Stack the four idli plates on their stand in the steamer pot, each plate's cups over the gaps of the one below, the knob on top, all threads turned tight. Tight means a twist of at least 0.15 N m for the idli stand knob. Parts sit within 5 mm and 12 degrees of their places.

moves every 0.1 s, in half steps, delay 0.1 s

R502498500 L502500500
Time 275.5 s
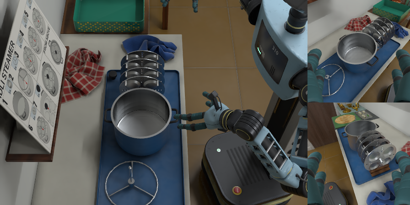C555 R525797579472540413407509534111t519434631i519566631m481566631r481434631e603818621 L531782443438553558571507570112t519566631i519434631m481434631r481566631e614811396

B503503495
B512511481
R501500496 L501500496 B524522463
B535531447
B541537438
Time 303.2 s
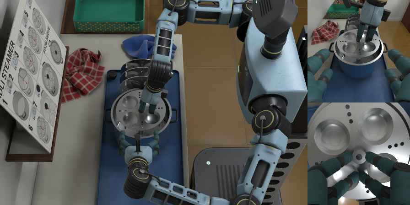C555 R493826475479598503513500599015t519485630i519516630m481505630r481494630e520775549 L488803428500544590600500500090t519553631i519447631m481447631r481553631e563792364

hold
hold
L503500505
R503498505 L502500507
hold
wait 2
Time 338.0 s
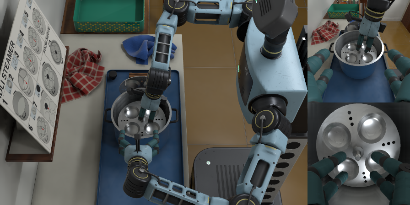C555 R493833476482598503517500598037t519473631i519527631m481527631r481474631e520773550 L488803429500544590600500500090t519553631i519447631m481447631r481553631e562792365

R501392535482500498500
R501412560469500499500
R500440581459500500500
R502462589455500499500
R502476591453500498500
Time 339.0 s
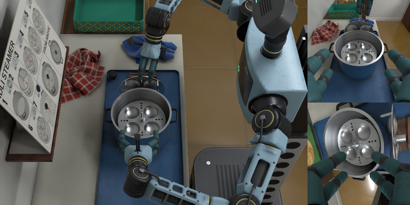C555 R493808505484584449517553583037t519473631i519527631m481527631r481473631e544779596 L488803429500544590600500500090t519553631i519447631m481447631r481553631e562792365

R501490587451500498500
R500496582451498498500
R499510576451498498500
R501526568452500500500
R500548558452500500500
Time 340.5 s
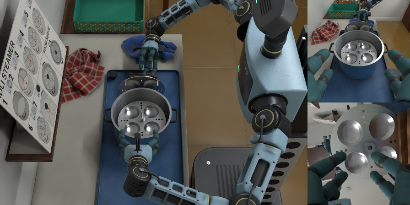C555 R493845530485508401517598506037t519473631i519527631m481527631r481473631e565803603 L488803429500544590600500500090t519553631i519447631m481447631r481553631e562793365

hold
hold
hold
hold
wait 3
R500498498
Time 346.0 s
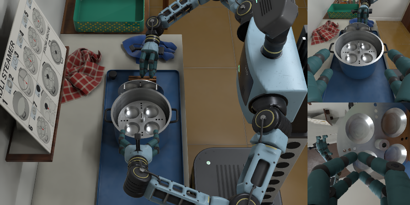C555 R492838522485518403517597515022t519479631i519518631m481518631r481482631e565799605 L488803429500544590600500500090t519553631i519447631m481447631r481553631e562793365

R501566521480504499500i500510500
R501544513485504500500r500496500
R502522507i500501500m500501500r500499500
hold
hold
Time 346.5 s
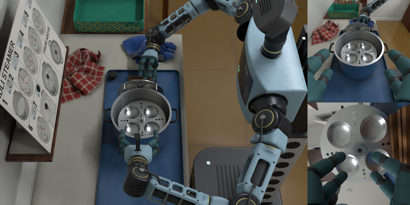C555 R492848525483507402517598504039t519472631i519527631m481527631r481473631e564806602 L488803429500544590600500500090t519553631i519447631m481447631r481553631e562793365

R501500496t500501500i500499500m500499500r500501500
R501500482t500502500i500497500m500497500r500503500
R501502465t500507499i500490498m500489498r500511498
R501502455t500502500i500497500m500496500r500503500
R502502453t500507498i500489497m500488497r500511497
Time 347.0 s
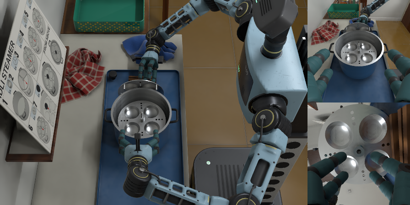C555 R492848521483507402517598504030t519476630i519522630m481522630r481478630e563807600 L488803429500544590600500500090t519553631i519447631m481447631r481553631e562793365

R502502457t500499501i500502501m500503501r500498501
R502500466500500500500t500499501r500497501
R503500480
R502498490
Rm500501500
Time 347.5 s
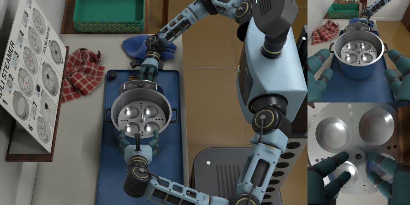C555 R492848514483507402517598504030t519477631i519523631m481523631r481477631e562809599 L488803429500544590600500500090t519553631i519447631m481447631r481553631e562793365

Rt500505500i500495500m500495500r500505500
Ri500495500r500505500
Rt500505500i500495500m500495500r500505500
Rt500505500i500495500m500495500r500505500
Rt500505500i500495500m500495500r500505500
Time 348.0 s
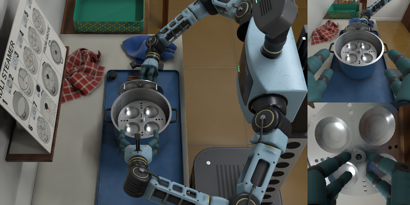C555 R492848513483507402517598504020t519482631i519518631m481519631r481482631e562809599 L488803429500544590600500500090t519553631i519447631m481447631r481553631e562793365

R502500500t500501500i500499500m500495500r500505500
Rm500495500r500505500
Ri500500499m500495500r500505500
Rm500495500r500505500
Rm500495500r500505500
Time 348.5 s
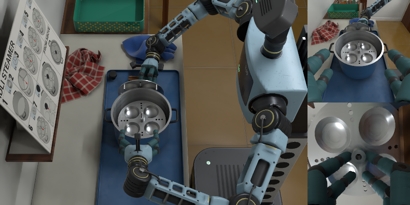C555 R492848513483507402517598504019t519482632i519518631m481511631r481489631e562809599 L488803429500544590600500500090t519553631i519447631m481447631r481553631e562793365

Rm500495500r500505500
Rm500495500r500505500
Rt500507498i500492498m500493497r500506497
Rt500512495i500484494m500486492r500514492
Rt500516493i500478490m500480487r500520487
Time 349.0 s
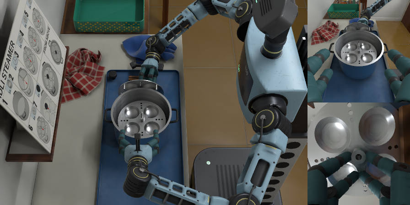C555 R492848513483507402517598504016t519484631i519516631m481506631r481494631e562809599 L488803429500544590600500500090t519553631i519447631m481447631r481553631e562793365

Rr500519488
Rt500515494i500478490m500481489r500519489
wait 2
R500488506
R501474511
R500452515502500500500
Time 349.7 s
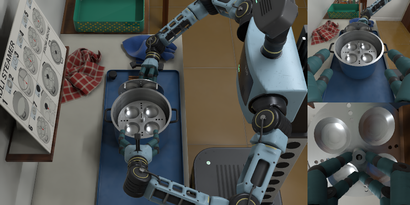C555 R492846514483508402518598505015t519485630i519517631m481505630r481495630e562808599 L488803429500544590600500500090t519553631i519447631m481447631r481553631e562793365

R502438515506498500500
R503428513518498501500
R502424509531496501500
R502420507539496501500
R500418506543496501500
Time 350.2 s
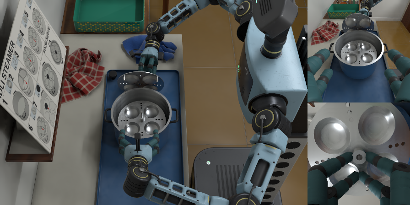C555 R492833516484522404517597520015t519485630i519517631m481505630r481495630e564797605 L488803429500544590600500500090t519553631i519447631m481447631r481553631e562793365

R501418502545494501500
R500420498547494502500e481440503
R499426487547492503500
R499432479547490503500
R499438471547490503500
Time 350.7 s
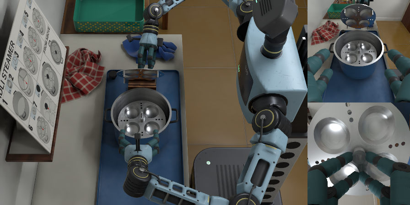C555 R491818515488553416514585552015t519485630i519517631m481505630r481495630e560785606 L488803429500544590600500500090t519553631i519447631m481447631r481553631e562793365

R501442465547488503500
R499446463546488505500
R500448459544486507500
R501458455541482508500
R502468453538478512500
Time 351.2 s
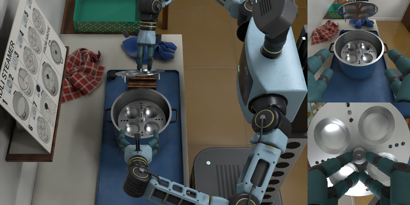C555 R491807507494579439503561579015t519485630i519517631m481505630r481495630e546777598 L488803429500544590600500500090t519553631i519447631m481447631r481553631e562793365

R502482451536474513500
R504492450533470515500
R504498450531468516500
R504500450529466517500
R504500450529466517500
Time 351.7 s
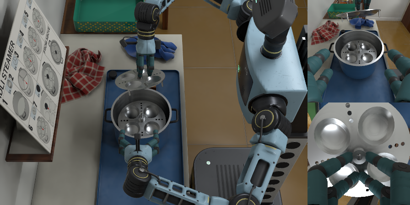C555 R491806497496590457481541589015t519485630i519516631m481505630r481495630e534771585 L488803429500544590600500500090t519553631i519447631m481447631r481553631e562793365

R504502450529466516500e460470430
R504500450529466516500e465464427
R506502450529466516500t500513495i500477489e468468424
R506502450529466517500
R504506450527468517500
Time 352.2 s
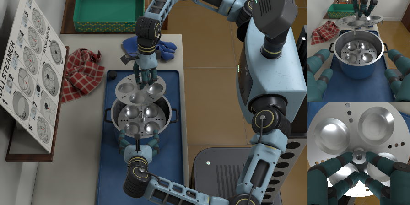C555 R492807487494597477455518587015t519485630i519516631m481505630r481495630e526764569 L488803429500544590600500500090t519553631i519447631m481447631r481553631e562793365

R505530456525470517500
R504558466523474514500
R505578479516480512500
R504584491508488508500
R504572501
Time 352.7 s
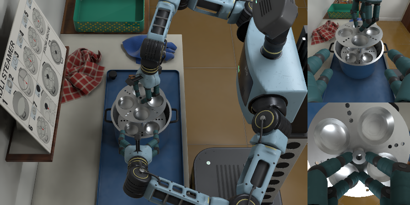C555 R492821480488599490438500579015t519485630i519516630m481505630r481495630e523766558 L488803429500544590600500500090t519553631i519447631m481447631r481553631e562793365

R503556503
R503532503
hold
R501504502
R501500502
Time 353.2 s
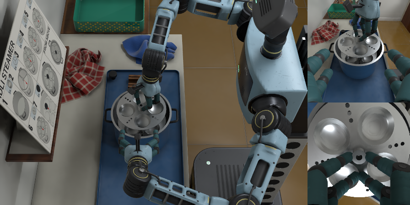C555 R492826480487599490438500579015t519485630i519516630m481505630r481495630e522769559 L488803429500544590600500500090t519553631i519447631m481447631r481553631e562793365

hold
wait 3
R503498503
hold
hold
hold
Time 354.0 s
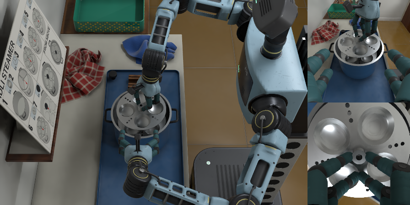C555 R492827480487599490438500579015t519485630i519516630m481505630r481495630e522769559 L488803429500544590600500500090t519553631i519447631m481447631r481553631e562793365

R503504503501506502500t500521490i500467480m500471480r500529480
R504508501503510503500t500527485i500459470m500463470r500536470
R504514501t500528485i500458470m500463469r500537469
R504518501i500459470
R504520501
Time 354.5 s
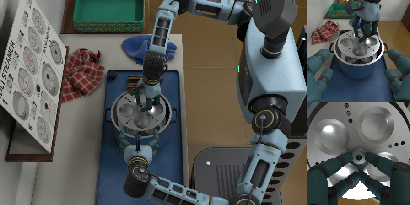C555 R492829480486599492442498581014t518485630i519516630m481505630r481495630e522770558 L488803429500544590600500500090t519553631i519447631m481447631r481553631e562793365

R504520501
hold
hold
R501500502
hold
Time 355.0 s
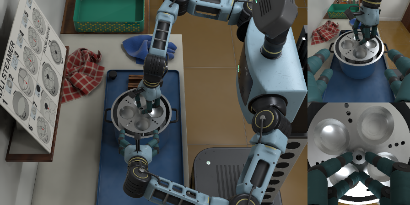C555 R492832480486599492442498581014t518485630i519516630m481505630r481495630e522771558 L488803429500544590600500500090t519553631i519447631m481447631r481553631e562793365

hold
hold
R503514503
R503530503
R503540503
R501538502
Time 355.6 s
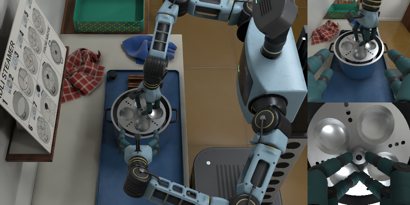C555 R492837480486599492442498581014t518485630i519516630m481505630r481495630e522773558 L488803429500544590600500500090t519553631i519447631m481447631r481553631e562793365

R501524502
hold
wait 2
R503500503t500521489i500466479m500470478r500530478
Rt500508497i500487495m500489494r500511494
Rt500499500i500501500m500501500r500499500
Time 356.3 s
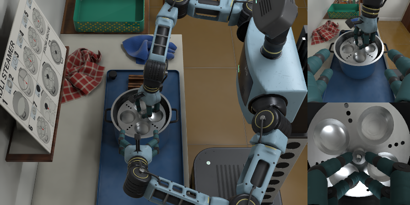C555 R492839480486599492442498581015t518485630i519516630m481506630r481495630e521774557 L488803429500544590600500500090t519553631i519447631m481447631r481553631e562793365

Rt500497500i500503500m500503500r500497500
Rt500495500i500505500m500505500r500495500
Rt500490500i500510500m500515500r500485500
Rt500492501m500514501r500485501
R502498500t500498501i500503501m500512501
R502494500t500501500i500498500
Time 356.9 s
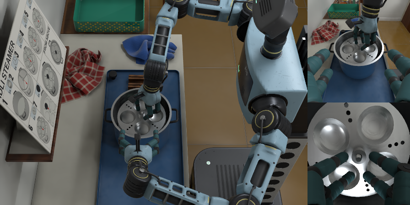C555 R492839480486599492442498581035t518475631i519526631m481520631r481479631e521774557 L488803429500544590600500500090t519553631i519447631m481447631r481553631e562793365

R502476500
R501454502t500495500i500504500m500507500r500492500
R498426510t500494500i500506500m500507500
R492412523502496500500
R476424554502486499500
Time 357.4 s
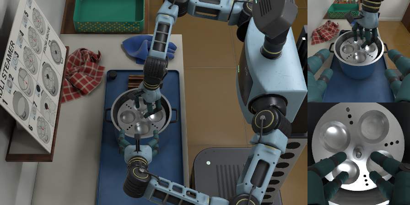C555 R492831480485599492442498581040t518471631i519528631m481528631r481472631e522770559 L488803429500544590600500500090t519553631i519447631m481447631r481553631e562793365

R458452586505476497500
R443480612505470495500m500501500
R438496623505466495500
R437502627507466496500e523506557
R437502627507464496500e523502549
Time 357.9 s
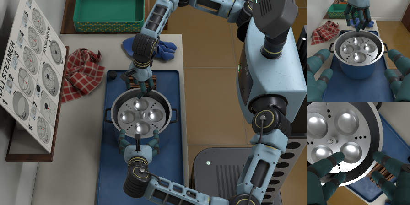C555 R482823500489599492427498569043t518470631i519530631m481530631r481470631e527769572 L488803429500544590600500500090t519553631i519447631m481447631r481553631e562793365

R437502627507466496500
R437504627507466496500
R437504627507466496500
R437506627507464496500
R440516623507464496500
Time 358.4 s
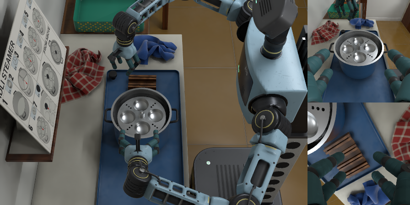C555 R468824526495600495412498548043t518470631i519530631m481530631r481470631e530771579 L488803429500544590600500500090t519553631i519447631m481447631r481553631e562793365

R442532615507464496500
R453564596507466498500
R466594570507470498500
R482616539506476500500
R494620517506480500500
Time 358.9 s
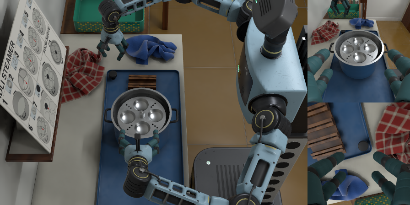C555 R457838548500600498403500523043t518470631i519530631m481530631r481470631e529777577 L488803429500544590600500500090t519553631i519447631m481447631r481553631e562793364

R501602504504486501500
R502574499502490500500
R502542499
hold
hold
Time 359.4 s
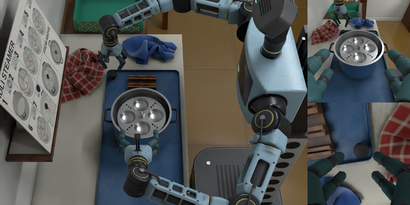C555 R457853548500600500401500516043t518470631i519530631m481530631r481470631e528784575 L488803429500544590600500500090t519553631i519447631m481447631r481553631e562793364

hold
hold
hold
R499520498t500505500i500495500m500495500r500505500
R495542495
R494556492t500501500i500499500m500499500r500501500
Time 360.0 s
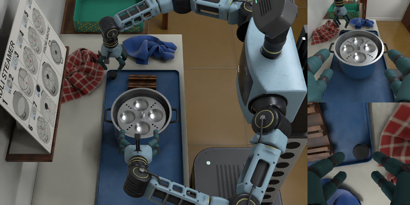C555 R456856548500600500401500516037t518474631i519527631m481527631r481473631e527785573 L488803429500544590600500500090t519553631i519447631m481447631r481553631e562793365

R493556494t500507498i500488497m500488497r500512497
R499550496t500501500i500499500m500499500r500501500
R500542500t500507499i500490498m500490498r500510498
R504528501t500498501i500504501m500504501r500496501
hold
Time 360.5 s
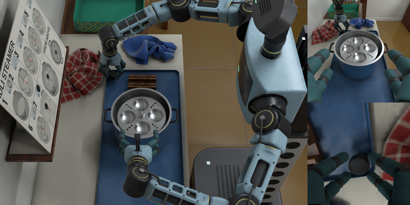C555 R455867547500600500401500516027t518478631i519521630m481521630r481479630e526790568 L488803429500544590600500500090t519553631i519447631m481447631r481553631e562793364

Rm500505501
Rt500504501i500495501m500496501r500503501
Rt500505500i500490500m500490500r500510500
R502498500t500505500m500495500
Rt500506500i500495500m500494500r500505500
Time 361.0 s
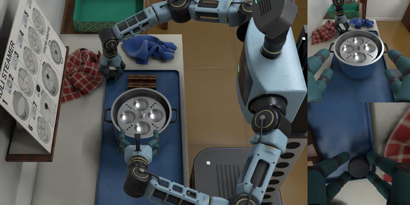C555 R455867547500600500401500516020t518480631i519517631m481518631r481483631e526791569 L488803429500544590600500500090t519553631i519447631m481447631r481553631e562793365

Rt500504499i500497499m500495499r500503499
Rt500512495i500483493m500481492r500517493
Rt500515493i500477489m500476488r500524489
Rt500514493i500477488m500477488r500523488
Rt500514493i500477487m500477487r500524487
